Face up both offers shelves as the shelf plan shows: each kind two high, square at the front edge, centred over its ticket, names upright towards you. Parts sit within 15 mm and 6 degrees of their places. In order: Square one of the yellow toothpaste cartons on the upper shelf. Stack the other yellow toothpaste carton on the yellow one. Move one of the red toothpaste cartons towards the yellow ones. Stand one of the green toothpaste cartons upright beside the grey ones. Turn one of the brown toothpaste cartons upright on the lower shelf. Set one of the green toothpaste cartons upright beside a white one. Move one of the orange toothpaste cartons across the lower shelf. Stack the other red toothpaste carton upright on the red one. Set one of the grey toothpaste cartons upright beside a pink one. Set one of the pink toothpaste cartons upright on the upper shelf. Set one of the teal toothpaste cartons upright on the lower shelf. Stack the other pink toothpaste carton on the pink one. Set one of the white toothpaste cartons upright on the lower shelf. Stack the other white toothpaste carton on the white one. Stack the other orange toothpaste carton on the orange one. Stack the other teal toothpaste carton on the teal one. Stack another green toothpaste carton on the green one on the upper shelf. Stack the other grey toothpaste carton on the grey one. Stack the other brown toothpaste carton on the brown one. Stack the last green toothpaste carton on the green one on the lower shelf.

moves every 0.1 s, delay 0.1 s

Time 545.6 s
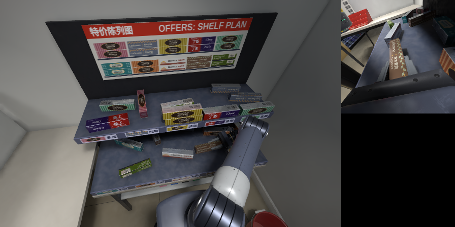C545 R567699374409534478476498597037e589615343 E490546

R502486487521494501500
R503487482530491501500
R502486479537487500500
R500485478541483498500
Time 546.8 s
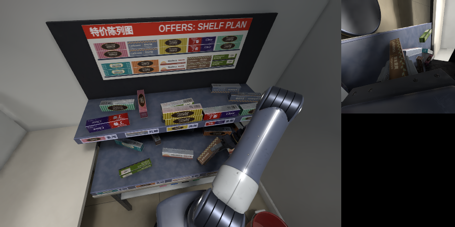C545 R565683357427567488436426479037e584569331 E490546

R497495496515484496500
R498497498508491498500
hold
hold
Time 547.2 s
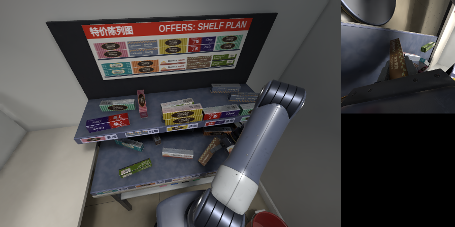C545 R563681355434574489441439447037e579563329 E490546

R498497498506494499500
R497496497513486496500
R496495497518479494500
R495494497521474493500
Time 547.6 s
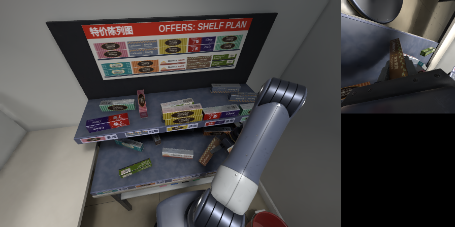C545 R563680354439578490447450431037e577560328 E490546

R494494497522471492500
R494495498522469491500
R495497499519469490500
R495499501516470491500
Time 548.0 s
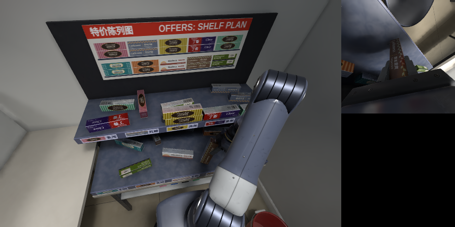C545 R560678354453588493481482403037e570552325 E490546

R495502502512474492500
R496505503508480494500
R498509502505488497500
R500513501502495499500
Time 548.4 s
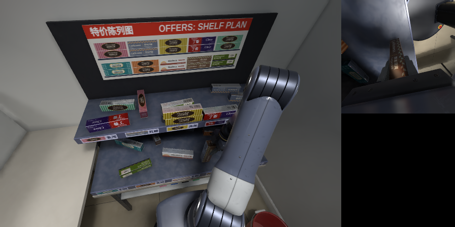C545 R559679355464593493513498401037e563549324 E490546

R500510499501499499500
R500505499501500499524
R499501499500500500500
R500500500
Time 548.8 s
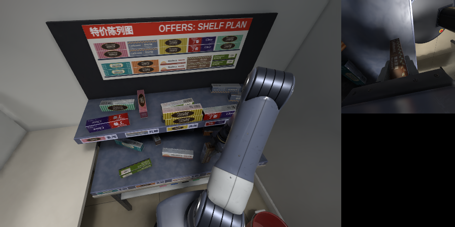C545 R558684355466594494517500402044e564552327 E490546

hold
hold
hold
R500499499500500499500
R501496500502500492500
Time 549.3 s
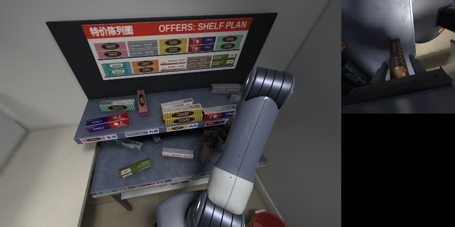C545 R558684355466594493518499402061e564552327 E490546

R501492500503500484500
R499492499503500480500
R498494499503500478500
R498496499503500480500
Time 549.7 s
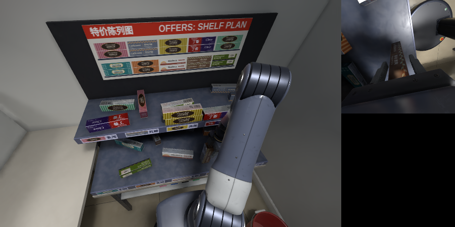C545 R559681355485599497517499402061e556547324 E490546

R497497499503500483500
R497499499503500486500
R497499499503500487500
R498500499502500487500
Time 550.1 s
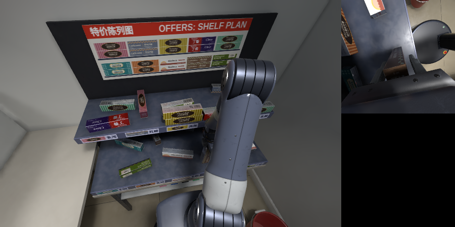C545 R558680354512599501517499402061e546544323 E490546

R498500499502500487500
R497501499502500487500
R497502499503500485500
R498504499503500482500
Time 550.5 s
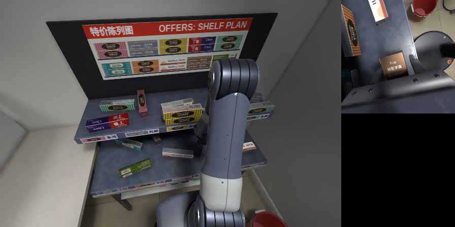C545 R556680354531595505518499402061e538545325 E490546

R498505499503500481500
R498507499504500478500
R500508500505500477500
R502509501505500476500
